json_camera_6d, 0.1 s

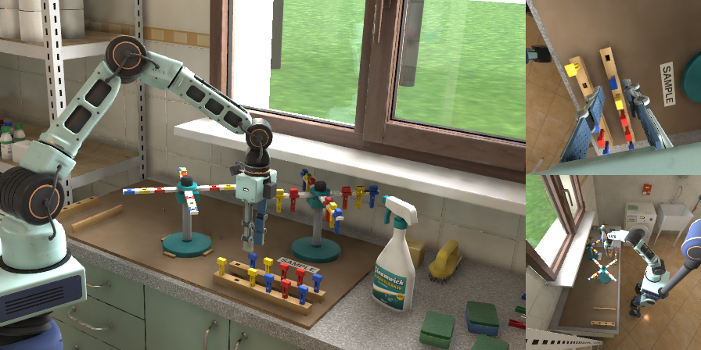R -23 165 1581, -5 94 34, 55 -26 80, 36. Base. Camera 1695, 4 -94 -33
{"arm": {"position": [-0.023, 0.165, 1.581], "rotation": [-0.837, -0.219, 0.501, 0.545, -0.258, 0.798], "gripper": 0.036}, "base": [0.000, 0.000, 0.000]}

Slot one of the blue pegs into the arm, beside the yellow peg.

{"arm": {"position": [-0.023, 0.169, 1.583], "rotation": [-0.834, -0.220, 0.505, 0.549, -0.257, 0.795], "gripper": 0.036}, "base": [0.000, 0.000, 0.000]}
